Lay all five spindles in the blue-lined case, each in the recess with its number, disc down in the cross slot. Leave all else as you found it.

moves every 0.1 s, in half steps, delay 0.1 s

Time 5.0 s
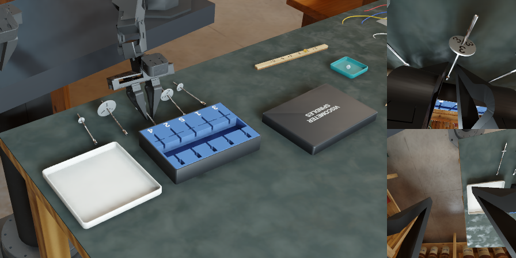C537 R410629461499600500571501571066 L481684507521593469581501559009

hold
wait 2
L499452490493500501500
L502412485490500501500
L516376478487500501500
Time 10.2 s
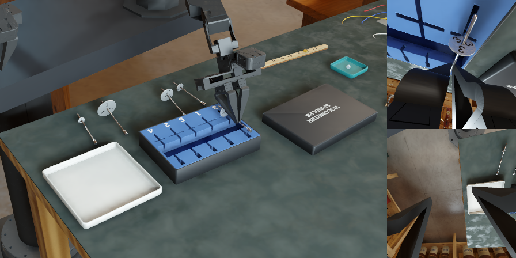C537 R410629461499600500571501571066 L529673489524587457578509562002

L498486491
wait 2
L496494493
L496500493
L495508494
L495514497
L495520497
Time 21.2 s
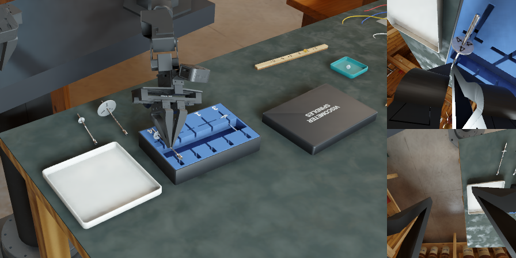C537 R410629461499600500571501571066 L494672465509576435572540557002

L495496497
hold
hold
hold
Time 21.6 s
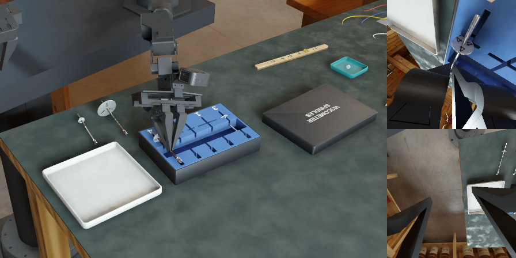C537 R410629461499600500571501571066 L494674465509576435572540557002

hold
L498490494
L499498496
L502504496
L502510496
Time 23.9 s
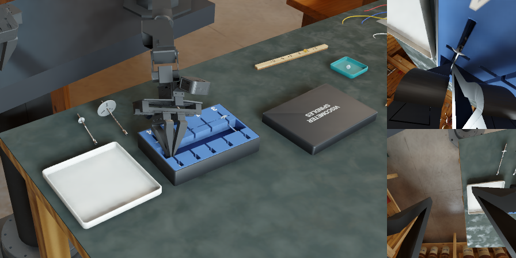C537 R410629461499600500571501571066 L494678464509575435572540557002

L500502497
hold
hold
L500502497499502498512
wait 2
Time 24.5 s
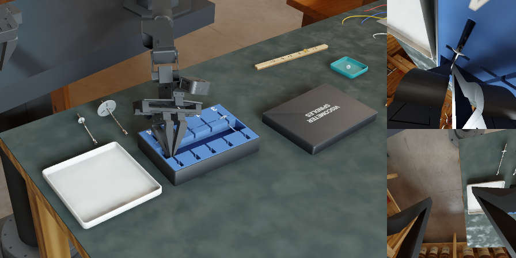C537 R410629461499600500571501571066 L494678464509575434572541556011

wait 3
L503454495492500499500
L499408490487500498500
L483372499489500496500
L461342510493502492505
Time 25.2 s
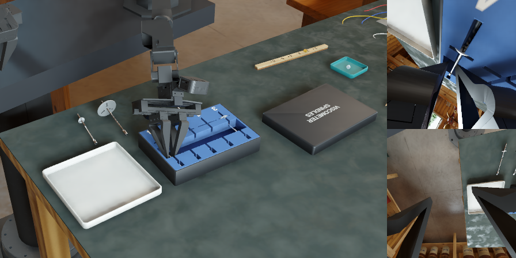C537 R410629461499600500571501571066 L494678464509574434573540555014

L427336526499504487500
L399354543505506485500
L384394556511506482500
L380422560513506481500
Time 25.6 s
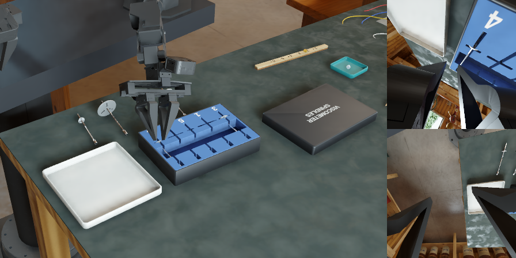C537 R410629461499600500571501571066 L487668468512578438575534557019

L380440563513506481500
L381448562513506481500
L386454558510506484500
L393458554507506486500
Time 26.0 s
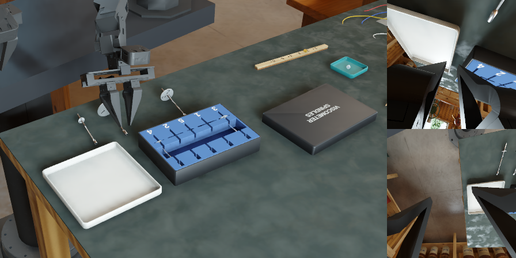C537 R410629461499600500571501571066 L469669479519584449579519559019

L405462543502504490500
L420464533498502494500
L439466522
L457474511493502501500
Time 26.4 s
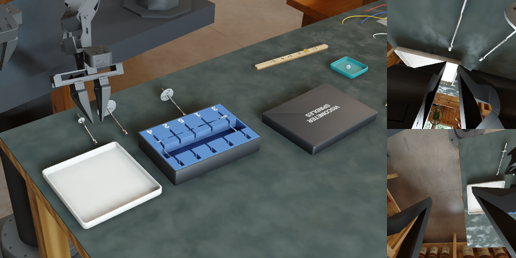C537 R410629461499600500571501571066 L454673487523586456581508558019

L476488505494502500500
L487502501497502500500
L494504500
L497506500
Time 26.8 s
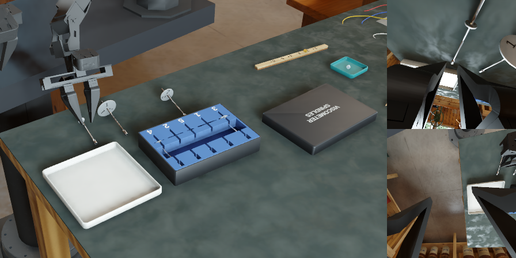C537 R410629461499600500571501571066 L449676490524587456581507558019

L497504500
hold
hold
hold
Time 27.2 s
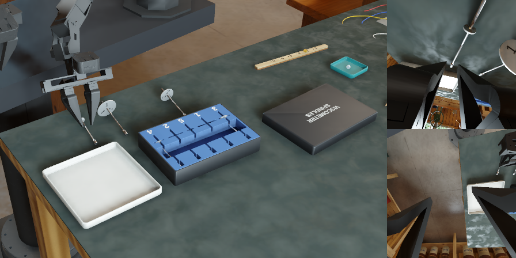C537 R410629461499600500571501571066 L449678490524587456581507558019

hold
L500496500499502498500
L504502502500504500494
L505508503
L504510502500504500500
L504510499
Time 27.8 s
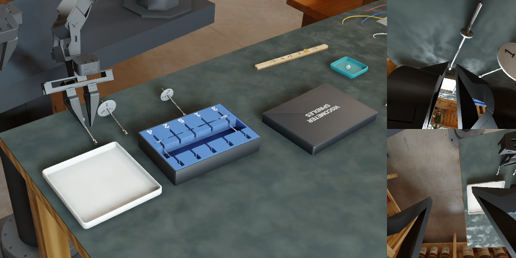C537 R410629461499600500571501571066 L449680491524587457582506557013

L503510497
L503510497
L505508496
hold
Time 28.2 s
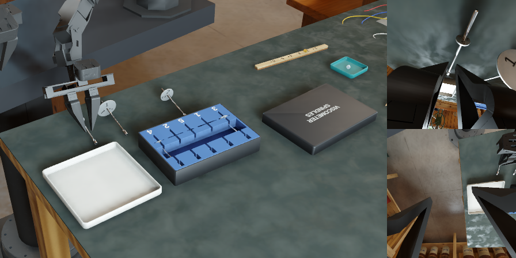C537 R410629461499600500571501571066 L449683492523587457583505556013

hold
hold
L505496496
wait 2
L505496496497500500487
hold
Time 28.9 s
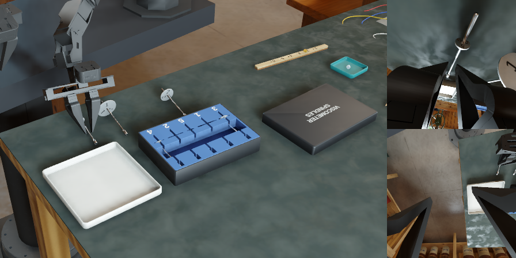C537 R410629461499600500571501571066 L449684492523587457583506556013

hold
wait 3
L502452493493500501500
L505410488490500504500
L525382483487500506500
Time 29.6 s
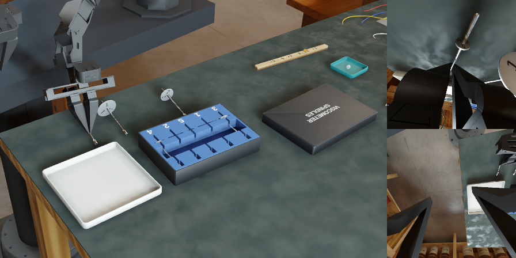C537 R410629461499600500571501571066 L450684492523587457583505556002

L551360476484498509500
L584358466479494513500
L612374461476492515500
L625392457475492517500
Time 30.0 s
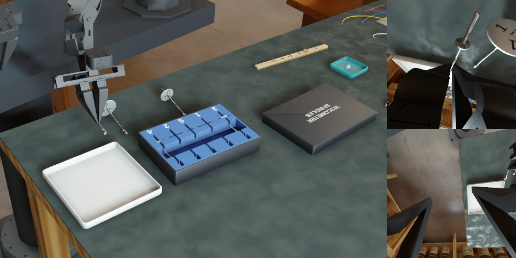C537 R410629461499600500571501571066 L457675490521587455582509556002

L631406455473492518500
L632426453476492518500
L632444451478492517500
L634444449476492515500
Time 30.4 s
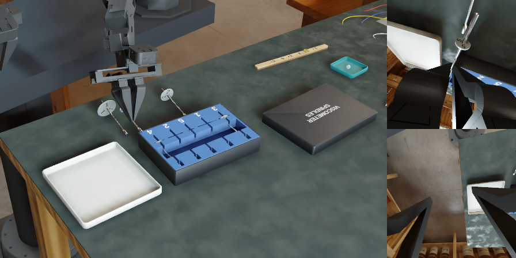C537 R410629461499600500571501571066 L476671485515586451579519558002

L632446448476492515500
L629462453481494514500
L622472460485494513500
L609480466
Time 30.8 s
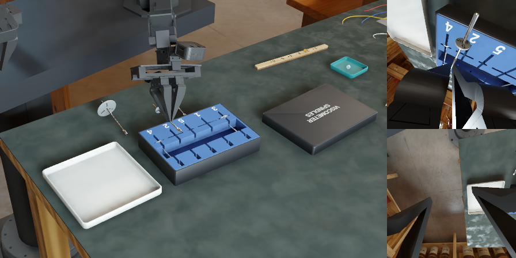C537 R410629461499600500571501571066 L496666479510582443575531558002

L590486472491498505500
L565494480
L543502486
L525506492
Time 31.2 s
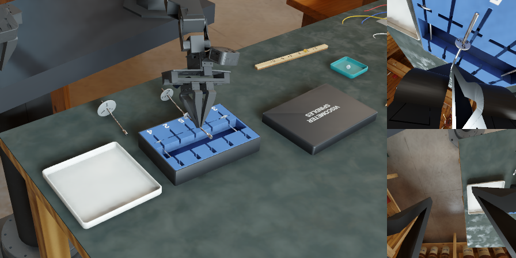C537 R410629461499600500571501571066 L509667475509581441574534558002

L512510495496498501500
L507508496
L504510499498498501500
hold
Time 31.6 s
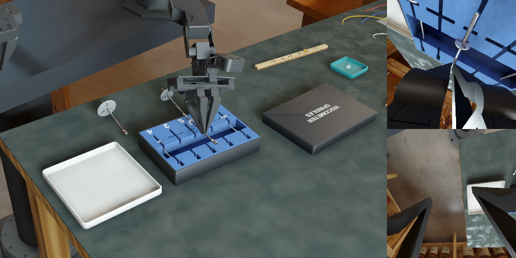C537 R410629461499600500571501571066 L511671475508580441573535558002

L504498499
L504490499497500500500
hold
hold
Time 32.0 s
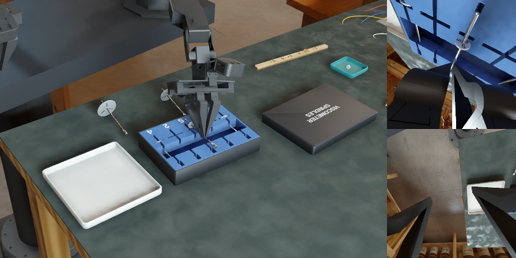C537 R410629461499600500571501571066 L511673476508581442573535559002

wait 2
L500486494
L498488494
L498492494
L498496494
hold
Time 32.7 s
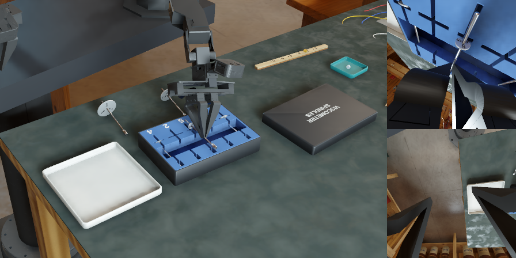C537 R410629461499600500571501571066 L511673476508581442573535559002

hold
hold
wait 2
L495492497
L493494498500500500500
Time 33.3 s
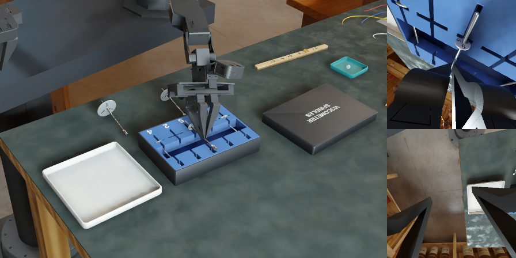C537 R410629461499600500571501571066 L511674476508581442573535559002

hold
hold
hold
hold
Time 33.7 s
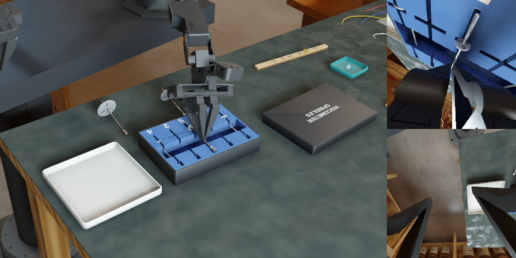C537 R410629461499600500571501571066 L510675476508582443573534559002

hold
L495490494
L493494492
L493500492
L495502491
L496502490494500500500
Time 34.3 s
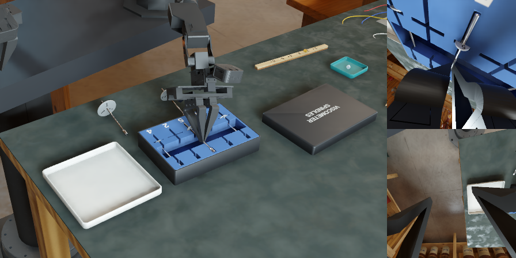C537 R410629461499600500571501571066 L510677476508582443573534559002

L496498490
hold
hold
hold
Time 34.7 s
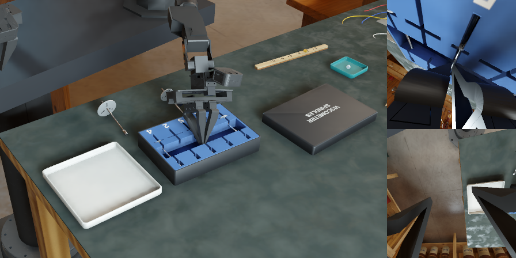C537 R410629461499600500571501571066 L510678476508581442573535559002

hold
hold
L496490495497500500512
hold
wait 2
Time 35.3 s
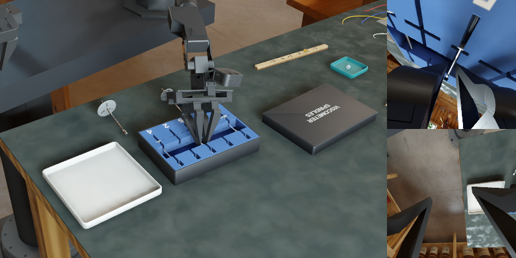C537 R410629461499600500571501571066 L510678476508581442573535559014

hold
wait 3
L497446487490500498500
L497404484486500496500
L493370501489502494500
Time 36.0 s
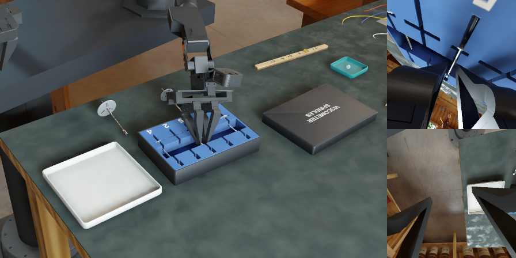C537 R410629461499600500571501571066 L510679476508581442573535559014

L486344526495502491505
L476342561504502486500
L467368593513502481500
L459406614518502479500
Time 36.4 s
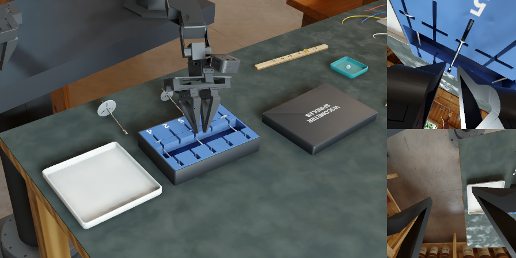C537 R410629461499600500571501571066 L509670480510583445574531560019

L454434623521504479500
L455452619517504480500
L460466609514504482500
L467474593508502485500
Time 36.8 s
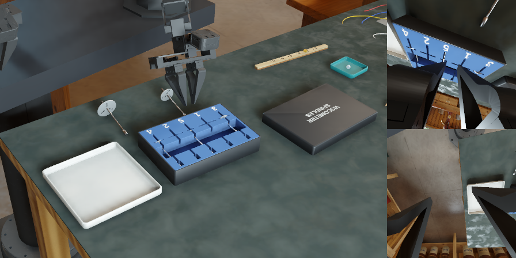C537 R410629461499600500571501571066 L502667499518589459577513563019

L471482573504502489500
L478484551
L485486532495502497500
L493498519496502498500
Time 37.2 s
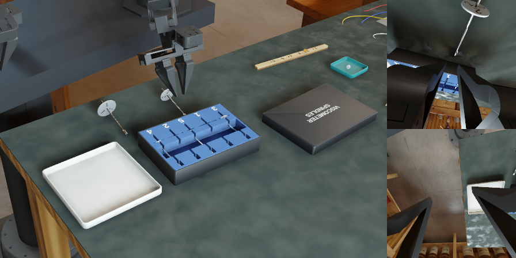C537 R410629461499600500571501571066 L498672513523592468577503563019

L496510511499500498500
L497508505
L498506501
L497504500
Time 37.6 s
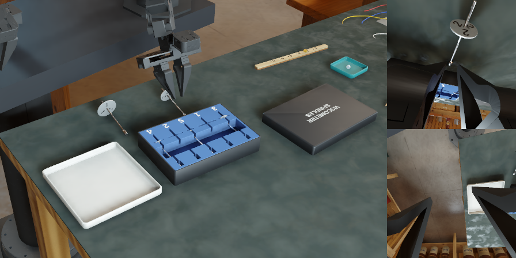C537 R410629461499600500571501571066 L497676517524592469577502563019

hold
hold
hold
hold
L496506498
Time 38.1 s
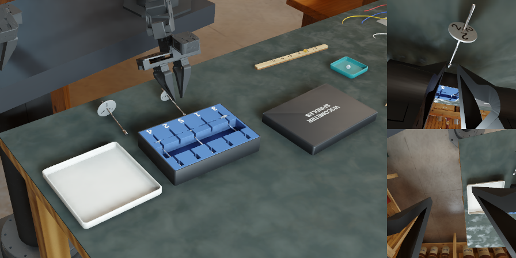C537 R410629461499600500571501571066 L497677517524592468577502563019

L496514498500502500494
L497522500
L497526500
L499524498497502500500
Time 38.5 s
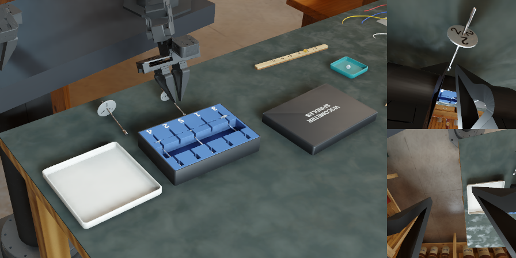C537 R410629461499600500571501571066 L497679517524592469578501563013

L499520498
L499512498
hold
L500500497
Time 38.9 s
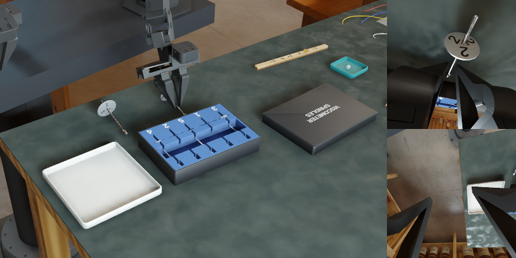C537 R410629461499600500571501571066 L497683518523592468578502563013

hold
hold
hold
L499496496499500498487
hold
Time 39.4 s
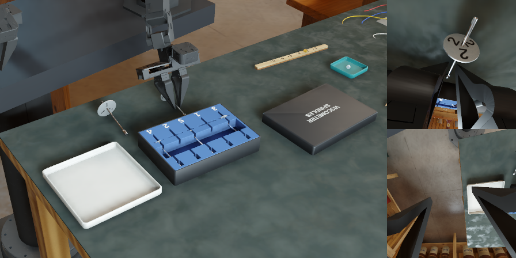C537 R410629461499600500571501571066 L497683518523592468578502563013

hold
L499494496
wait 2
L501454489494500500500
L503416479490500501500
L506380458484500503500
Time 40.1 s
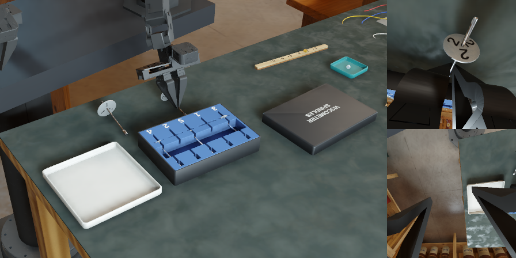C537 R410629461499600500571501571066 L497683518524592469578501563002

L509354431474500507500
L514364400468498512500
L518392381465496515500
L520414362465496518500
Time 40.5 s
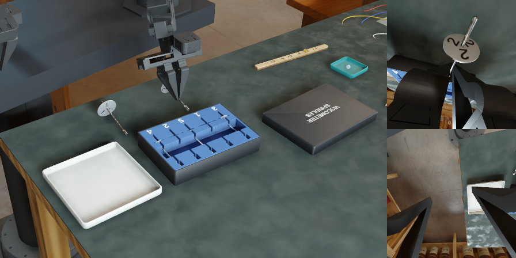C537 R410629461499600500571501571066 L497673512521591465578506562002

L521446357468496518500
L521460354468498518500
L521466357469498516500
L520478371474498512500
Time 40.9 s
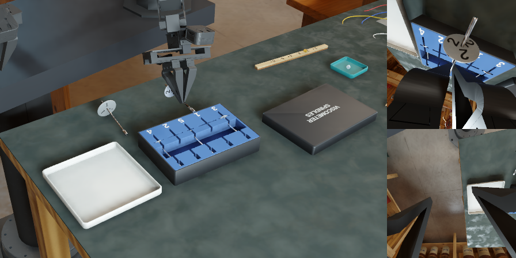C537 R410629461499600500571501571066 L500663491513585450576524561002

L520490392481498509500
L515500423
L510508451
L506508471
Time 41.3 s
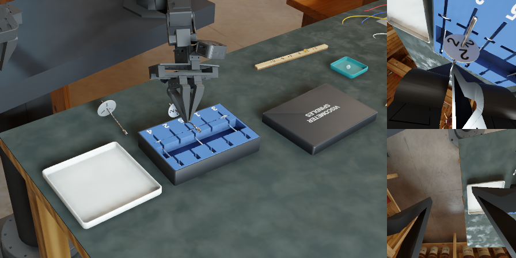C537 R410629461499600500571501571066 L502664473509581442573534559002

L504510483
L505508490
L505502493
hold
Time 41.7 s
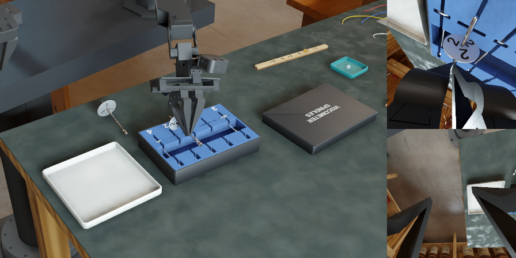C537 R410629461499600500571501571066 L503669470509581442573534559002

hold
hold
L505488496497500500500
hold
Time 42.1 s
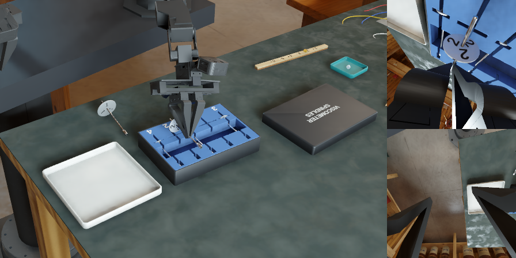C537 R410629461499600500571501571066 L503669470509580441573535558002

hold
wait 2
L500486497497500500500
L497492500
L494496500500500500500
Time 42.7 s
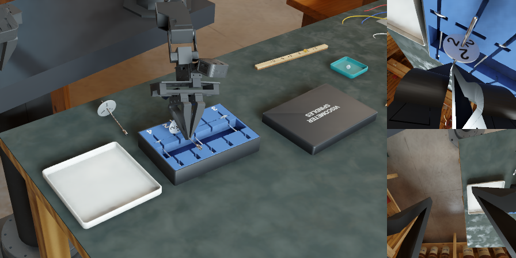C537 R410629461499600500571501571066 L503670470509581441573535559002

L496498498
L496498495497500500500
L496496495
hold
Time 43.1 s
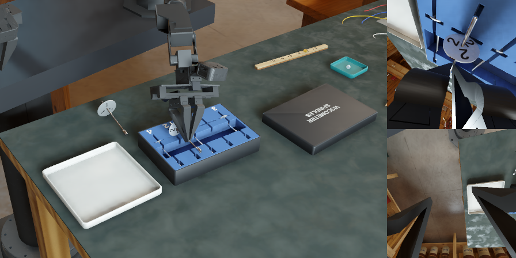C537 R410629461499600500571501571066 L502672471509581443573534559002

L496492495
hold
hold
hold
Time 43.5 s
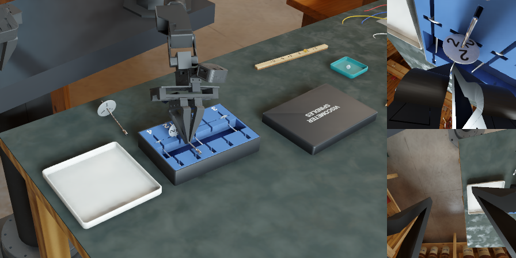C537 R410629461499600500571501571066 L502673471509581442573534559002

L500490494
L503492495
hold
hold
L505484493
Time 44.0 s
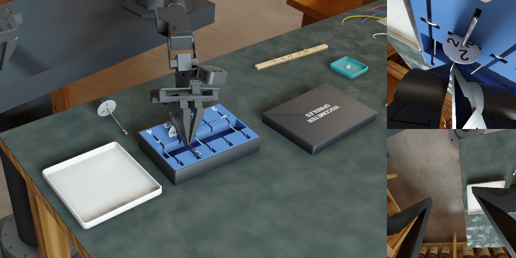C537 R410629461499600500571501571066 L502674471509581443573534559002

hold
hold
hold
hold
L505486493
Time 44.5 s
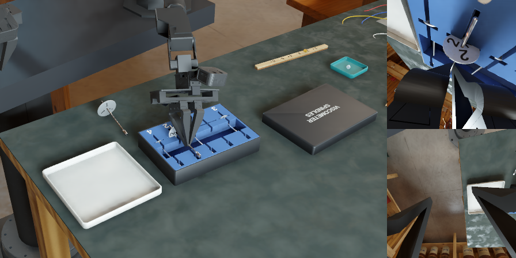C537 R410629461499600500571501571066 L502675471508582443573534559002

L506492492493500498500
L506500492
L506508495494500500500
L505510496
L505508496
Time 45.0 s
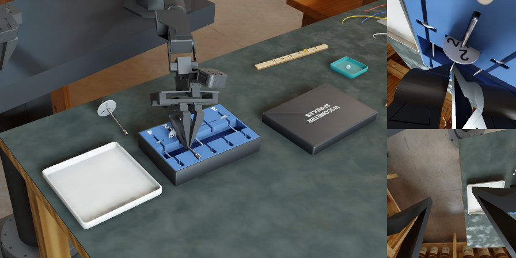C537 R410629461499600500571501571066 L502676470509581442573535558002

hold
hold
hold
L506490498
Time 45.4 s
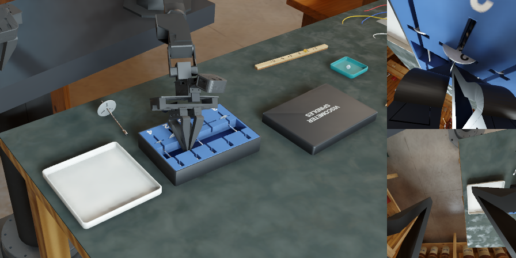C537 R410629461499600500571501571066 L502679470508581441573535558002

hold
hold
hold
L506488498497500500512
hold
